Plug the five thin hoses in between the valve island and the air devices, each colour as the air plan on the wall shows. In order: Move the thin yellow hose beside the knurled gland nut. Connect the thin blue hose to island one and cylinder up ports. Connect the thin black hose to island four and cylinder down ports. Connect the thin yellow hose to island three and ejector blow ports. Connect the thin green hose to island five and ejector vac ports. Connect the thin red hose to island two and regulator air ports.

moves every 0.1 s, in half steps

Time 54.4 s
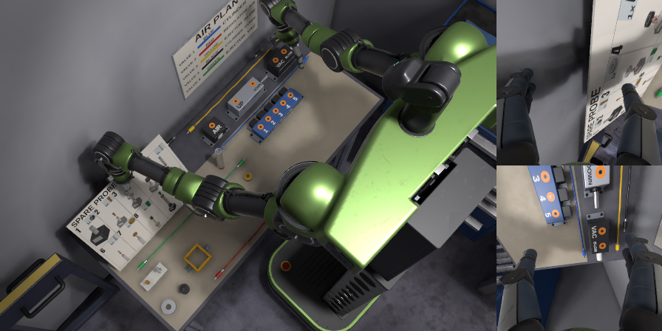C569 R520912515500600500429500570126t500425646i512574647m488574647e556826461 L375899392457588520561545434126t500575645i512426647m488426647e466837353

R503498497t500501500i500499500m500499500 L503498497t500499500i500501500m500501500
R501502499500500506500t500509500i500491500m500491500 L504492496499504501500t500491500i500509500m500509500
R497508503500502514500t500512500i500488500m500488500 L506480491496508504500t500488500i500512500m500512500
R494516509502504524500t500511499i500489499m500489499 L508464489493514507500t500489500i500511500m500511500
R487522513503504534500t500510499i500490499m500490499 L511450486492516509500t500489500i500511500m500511500
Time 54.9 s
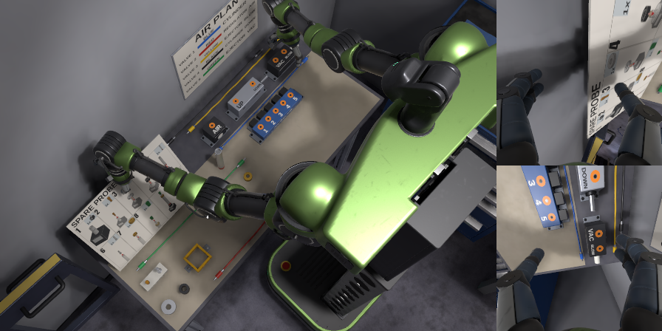C569 R519913516492600500430495571105t500438646i512560647m488560647e558827461 L375895391456587520556544430106t500562646i512439647m488439647e467838352

R485528516505508544500t500511500i500489500m500489500 L514438486494520509500t500489500i500511500m500511500
R480532517507512552500t500512500i500488500m500488500 L517430486497520511500t500489500i500511500m500511500
R473534516509516559500t500512500i500488500m500488500 L517424491506520514500t500489500i500511500m500511500
R469534514513522564500t500512500i500488500m500488500 L517426494514518517500t500489500i500511500m500511500
R466530512516526566500t500512500i500488500m500488500 L516430501524516521500t500489500i500511500m500511500
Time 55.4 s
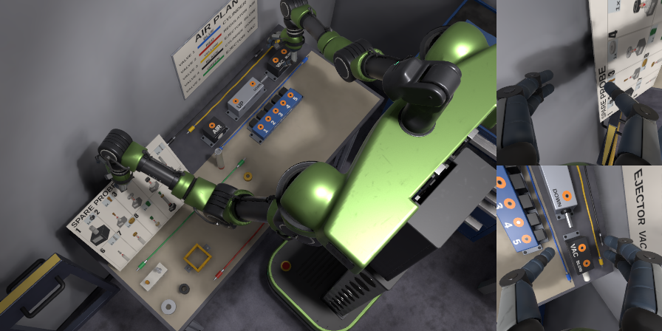C569 R512920519457590508444467576070t500456645i512543647m488543647e567835458 L378882389451583528542551425072t500545646i512456647m488456647e473843349

R466526509519530566500t500512500i500488500m500488500 L514440506531516522500t500489500i500511500m500511500
R466520506522532564500t500512500i500488500m500488500 L513452513540514525500t500489500i500512500m500512500
R466514503523536562500t500512500i500488500m500488500 L511462520548512528500t500488500i500512500m500512500
R466506500524538561500t500512500i500488500m500488500 L511470528555508529500t500488500i500512500m500512500
R467500499524542558500t500512500i500488500m500488500 L514478537562504531500t500487500i500513500m500513500
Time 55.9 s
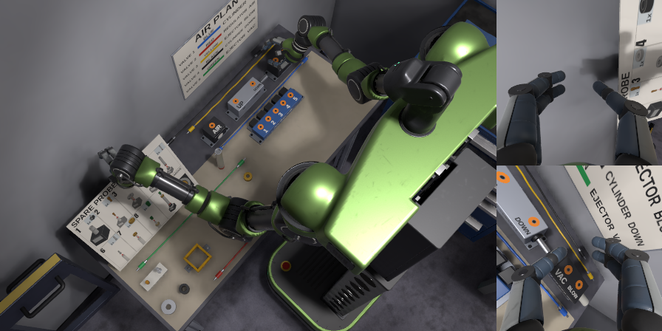C569 R504923521429562533483439578034t500474646i512525647m488525647e577847446 L380873394441560554525577441037t500528646i512473647m488473647e483850341

R469494497524542555500t500505499i500496499m500496499 L517482542567500529500t500495499i500504499m500504499
R473488496524544549500t500518494i500486496m500486496 L521486547571498525500t500482494i500514496m500514496
R477484494523542545500t500504499i500497499m500497499 L527488549572496521500t500496499i500503499m500503499
R482478493520542542500t500513495i500489497m500489497 L530492549574492517500t500486495i500511497m500511497
R484474493517542539500t500495503i500504502m500504502 L533494549572488512500t500504503i500499502m500499502
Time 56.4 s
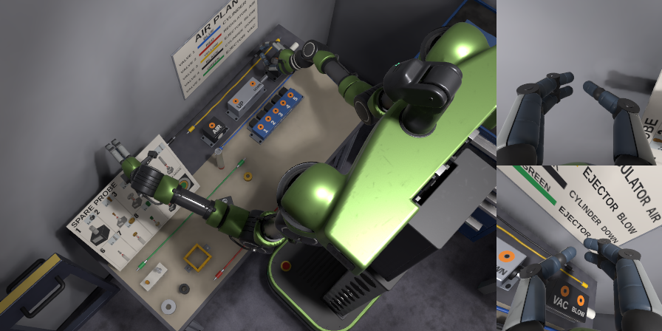C569 R499920522427531561526430566007t500489642i512513644m488513644e583854432 L384869404433519572512598485010t500512642i512485644m488485644e496857334

R487472493514544537500t500494503i500503502m500503502 L536496549574486508500t500495498i500505499m500505499
R490468493513544535500 L537498548572486504500t500507503i500496502m500496502
R494466492512544534500i500502501m500502501 L540498545574484500500
R494460492510544532500 L541498541574482497500
R499458490509544531500t500499500 L541498538571478494500
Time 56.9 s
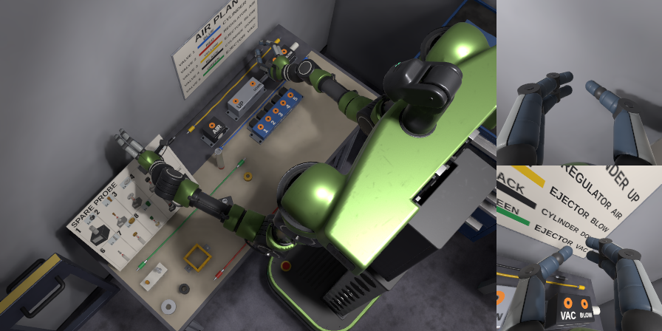C569 R497913521445510583560435547019t500481645i512518647m488518647e585857422 L391868414425483564510593535019t500518645i512482646m488482646e507859332

R500456492504544530500 L541498535571476491500
R503454491504546530500 L541496532568474488500
R503450491502548530500 L541494529566472487500
R504448490500548528500 L541490527565470485500
R507444490497548528500 L543490522564468484500
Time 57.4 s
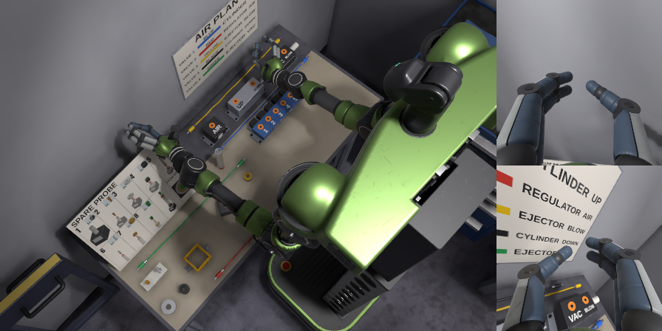C569 R497904520473500596583449523020t500481645i512518647m488518647e585858417 L398866420413466536505566575020t500519645i512482647m488482647e512860332

R510442490495550528500 L540488520562464480500
R511440491492550528500 L540486517559462477500
R514440491489552526500 L540486514555460473500
R517442491487552524500 L540488511549456470500
R521444490483552523500 L538492507546454467500
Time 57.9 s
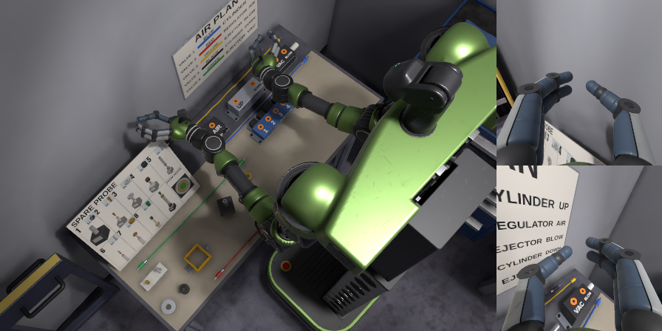C569 R501893519508505600594466494020t500481645i512518647m488518647e581858415 L405864422403475498490533594020t500519645i512482647m488482647e512859337

R523444489482552521500 L538500504542452463500
R524446487477552520500 L538504501538452459500
R527448487476552519500 L540510500532450456500
R527450484472552517500 L540512500528450452500
R528452483470550516500 L540516497524450450500
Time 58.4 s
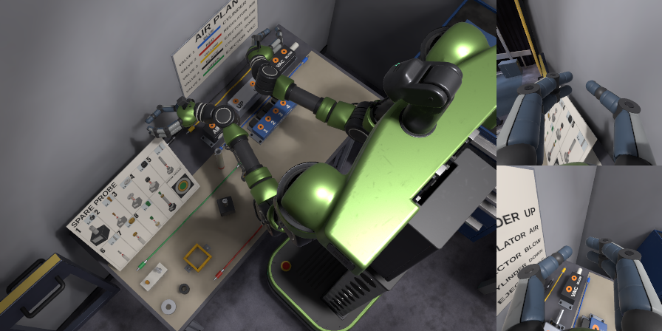C569 R507883517540523589591475466020t500481645i512518647m488518647e575856417 L412866422407507463465516592020t500519645i512482647m488482647e510857347

R528454480468546513500 L540520494518450448500
R528458480468540510500 L540522491514454449500
R525462480469536509500 L538520493510460450500
R523470480472530506500 L535518493505468455500
R518474482476524504500 L531516494504474459500
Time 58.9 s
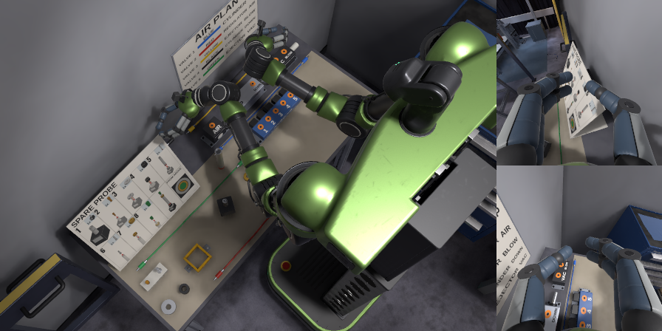C569 R512876513558543569581472449020t500481645i512518647m488518647e569854421 L420872420429539441446524581020t500519645i512482647m488482647e506852359

R515482484479518502500 L525514494501480465500
R513484487484514502500 L521512496501486473500
R510490490489508500500 L516508496501492482500
L510504496501496490500
R504496496497502500500
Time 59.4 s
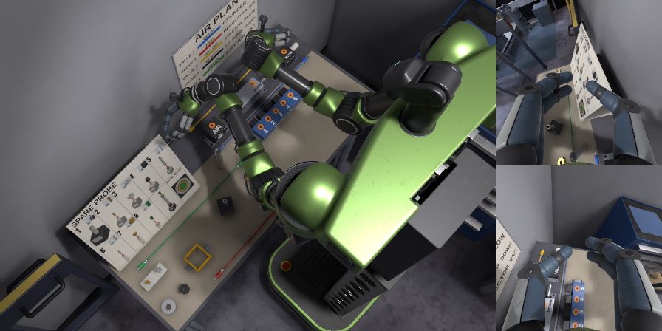C569 R514874511563550560578467446020t500481645i512518647m488518647e566852423 L424874420441549437445532577020t500519645i512482647m488482647e503850363

L503498497
hold
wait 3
L501498496
R503496497
hold
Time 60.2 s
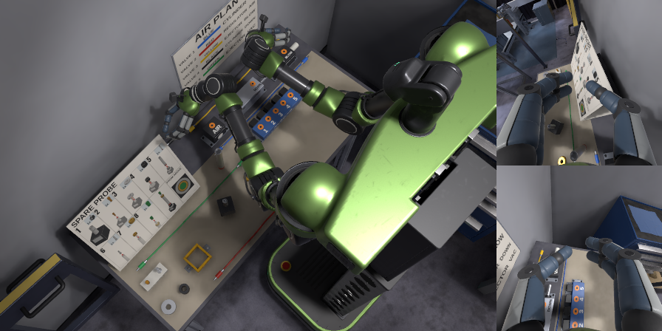C569 R514874511563550560577467446020t500481645i512518647m488518647e566852423 L424874419441550436445532577020t500519645i512482647m488482647e503850363

hold
hold
B501499500
B504492501
B509481504
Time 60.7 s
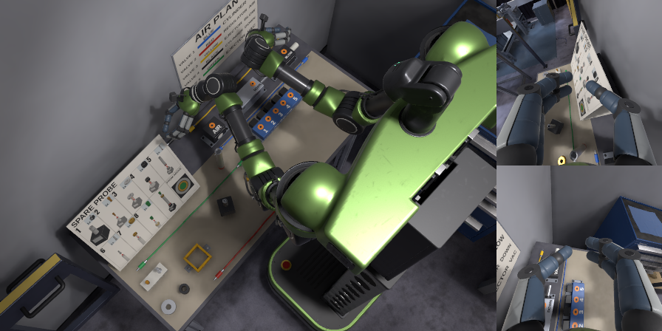C569 R514873512563550560577467446020t500481645i512518647m488518647e566852424 L424874420441550437445532577020t500519645i512482647m488482647e504850364

B516467507
B521456508
B525448509
B528444510
B529443511
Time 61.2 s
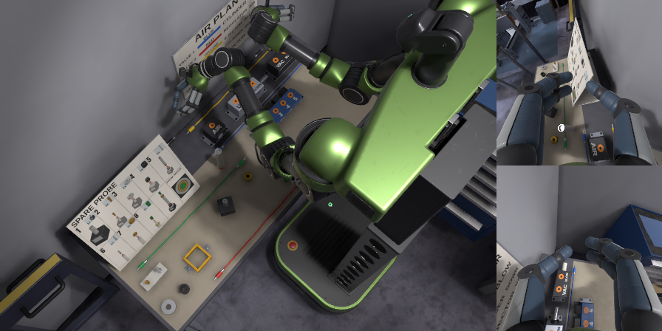C569 R518874538561550562579467448020t500481645i512518647m488518647e572852448 L431874443443550434442532575020t500519645i512482647m488482647e511850387

B527447511
R499496490 B523454510
B518463507
B512474505
B506488502
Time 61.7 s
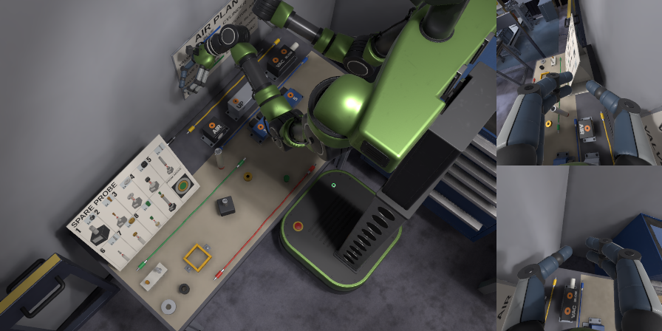C569 R520874557559550563581467451020t500481645i512518647m488518647e577852471 L435874460445550433440532573020t500519645i512482647m488482647e518850407

hold
hold
hold
hold
hold
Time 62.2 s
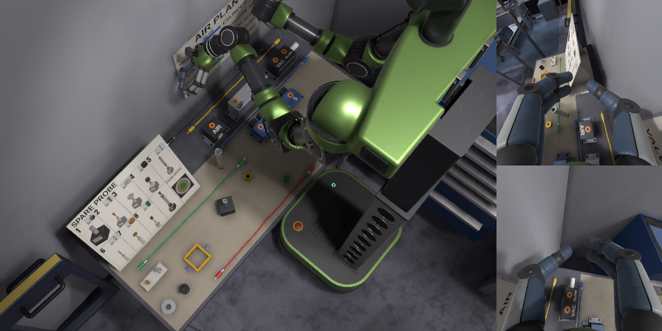C569 R519873555559550564581467451020t500481645i512518647m488518647e577852472 L435874459445550433440532573020t500519645i512482647m488482647e518850408

hold
hold
hold
hold
hold
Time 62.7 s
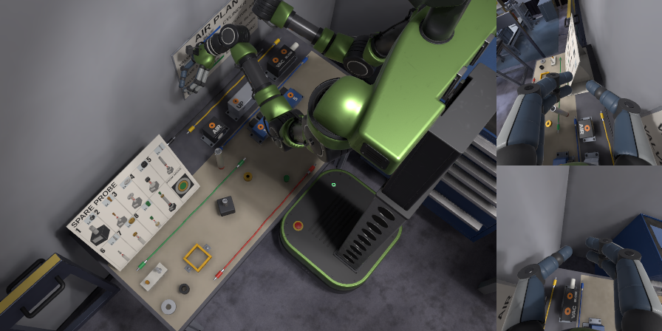C569 R519874556559550563581467451020t500481645i512518647m488518647e577852472 L435874460445550433440532573020t500519645i512482647m488482647e518850408

hold
hold
hold
R503500500 L501500499
R503504497e497506503 L503506497e497506503
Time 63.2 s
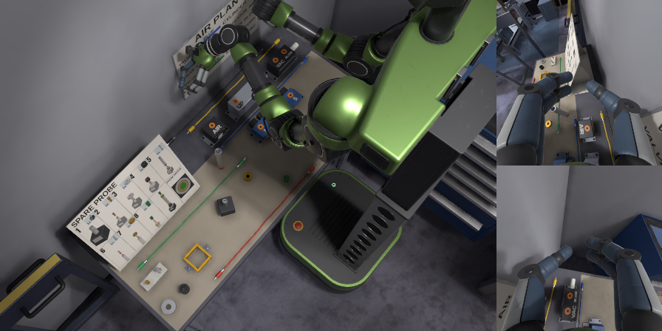C569 R519874556559550563581467451020t500481645i512518647m488518647e577852472 L435874460445550433440532573020t500519645i512482647m488482647e518850408

R503514497e497514503 L503514497e497514503
R501526496e497526503 L503526497e497526503
R501538499e496538501 L501536499e497538503
R501548499e496548501 L501548499e497548503
R501558499e497554503 L501560499e497554503
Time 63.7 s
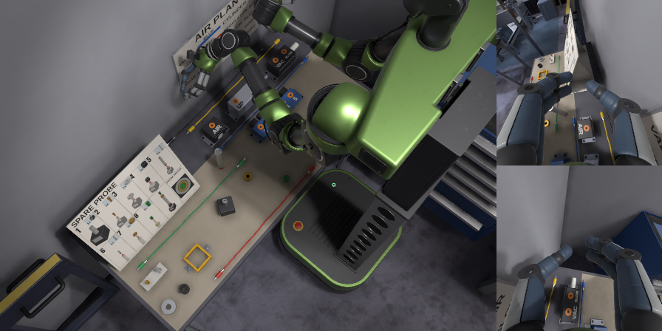C569 R519881556559550563581467451020t500481645i512518647m488518647e577858472 L435881459445550433440532573020t500519645i512482647m488482647e518856408

R501566499e499556501 L501566499e499556501
R501566499e499556501 L501566499e499556501
R501562499e499556501 L501560499e497556503
R501556499e497556503 L501556499e497556503
R501554499e497556503 L501556499e497556503
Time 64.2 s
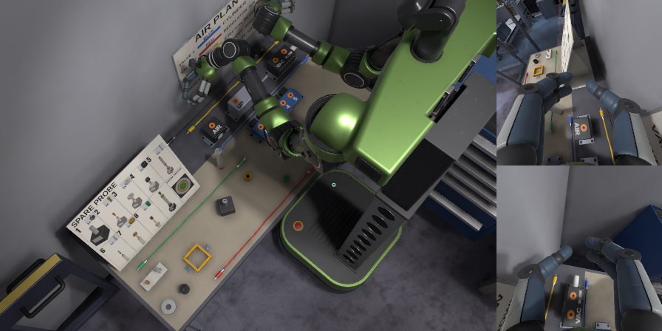C569 R519894556559550563581467451020t500481645i512518647m488518647e577869472 L435894460445550433440532573020t500519645i512482647m488482647e518867408

R501556499e497556503 L501556499e497556503
R501556499e497556503 L503558497e499556501
R503556497e499556501 L501556496e499556501
R503556497e499556501 L501556496e499556501
R503554497e497556503 L501554499e497554503
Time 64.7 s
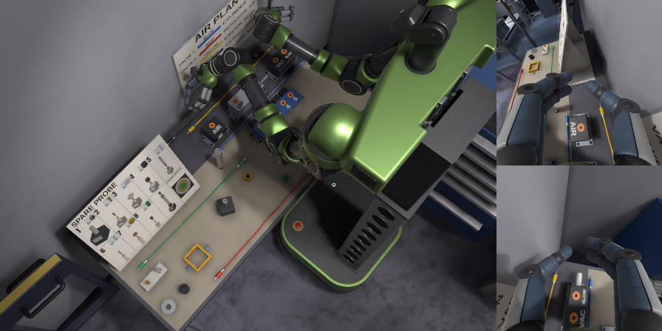C569 R520905556559550563581467451020t500481645i512518647m488518647e577881472 L435905459445550433440532573020t500519645i512482647m488482647e518879408

R501556499e496554501 L501556499e497554503
R501554499e496554501 L501554499e497554503
R501554499e496554501 L501554499e497554503
R501552499e496554501 L501552499e497554503
R501552499e497554503 L501554499e497554503
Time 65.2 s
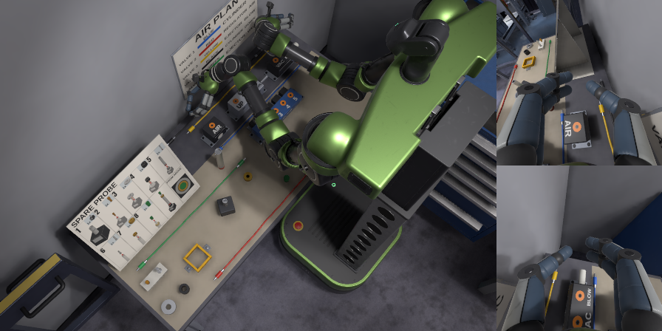C569 R520916556559550563581467451020t500481645i512518647m488518647e577892472 L435917459445550433440532573020t500519645i512482647m488482647e518890408

R501554499e497554503 L501554499e497554503
R501554499e497554503 L501554499e497554503
R501554499e497554503 L501554499e497554503
R501552499e496554501 L501552499e497554503
R501554499e497554503 L501554499e497554503
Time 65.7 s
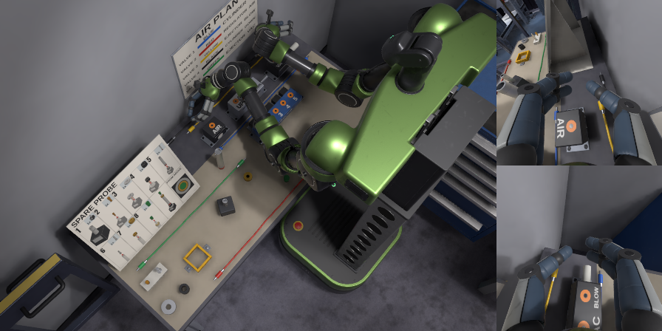C569 R520927556559550563581467451020t500481645i512518647m488518647e577903472 L435928459445550433440532573020t500519645i512482647m488482647e518901408

R501552499e497554503 L501552499e499554501
R501554499e497554503 L501554499e499554501
R501550499e496554501 L501550499e499554501
R500544497e496554501 L501544499e497554503
R500534497e496546501 L501534499e497546503
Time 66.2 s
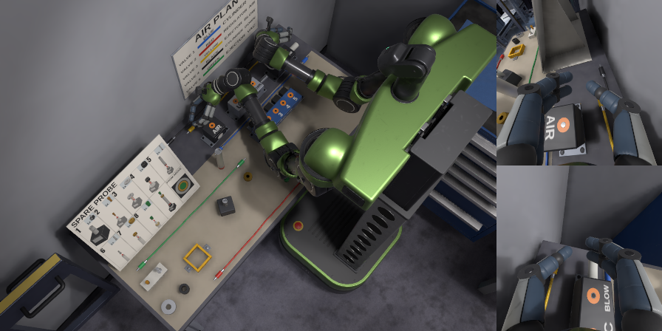C569 R519938556559550563581467451020t500481645i512518647m488518647e577914472 L435938460445550433440532573020t500519645i512482647m488482647e518912408

R501522499e496532501 L501522499e497532503
hold
hold
hold
hold
R483510506 L490510510t500499500i500501500m500501500
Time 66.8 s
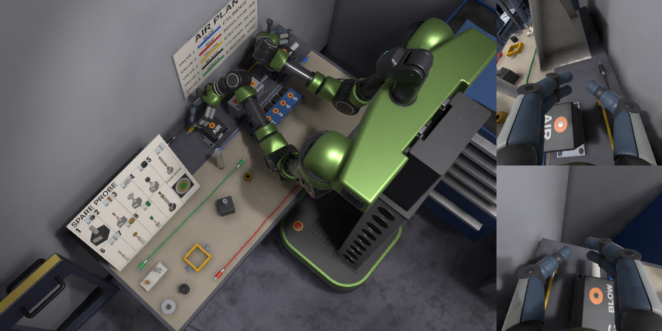C569 R520940556559550563581467451020t500481645i512518647m488518647e577918472 L435940459445550433440532573020t500519645i512482647m488482647e518916409

R466522514 L480522520500498500500t500494498i500504499m500504499
R455538520500498500500 L472536528t500497499i500502499m500502499
R456550521 L472548528t500494498i500505499m500505499
R469554517 L479554521t500502501i500499501m500499501
R482550510 L487552513
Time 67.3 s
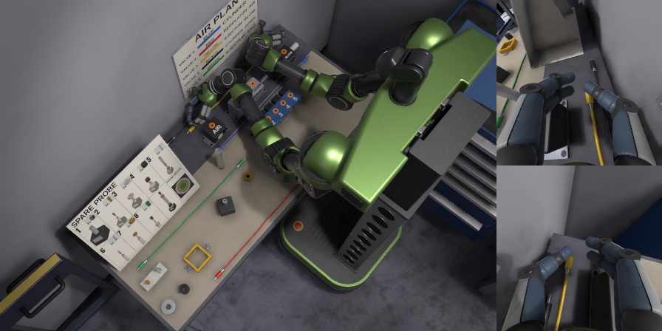C569 R512947560559550564581467451020t500481645i512518647m488518647e570915475 L430947464446550432439533572011t500514644i512486646m488486646e514913414

R494536503 L496536504
L499518501t500502501
hold
R501502499
L501500499
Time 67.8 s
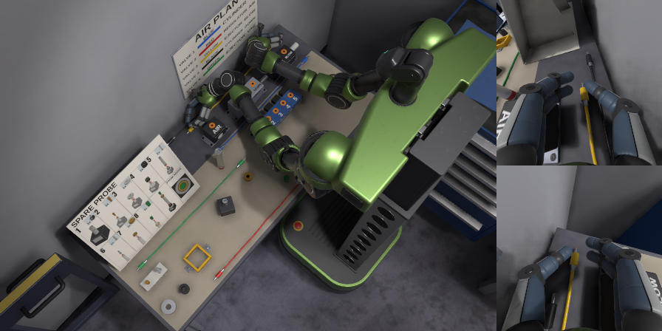C569 R511952561559550564581467451020t500481645i512518647m488518647e569914476 L429952465446550432439532573017t500518646i512484647m488484647e513912415

R501500499
R501508499 L501508499
R501522499 L501522499
R500536497501498501500 L501536501
R499544499 L501542501499500499500
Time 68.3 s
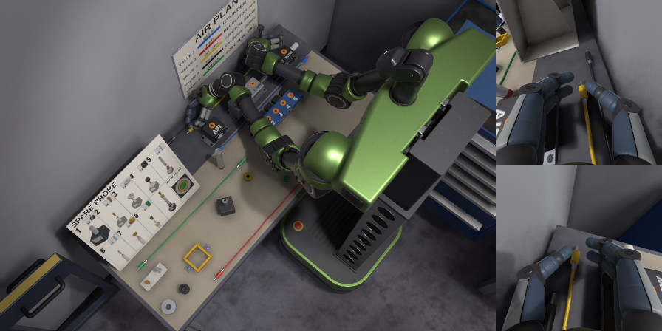C569 R511955561559550564581467451020t500481645i512518647m488518647e569914476 L429955465446550432439532573017t500518646i512484647m488484647e513912415

R499544499 L501542501
R500538500500498500500 L501536499
R500526500500496500500 L501526499
R500514500500492500500
R500506500500490500500
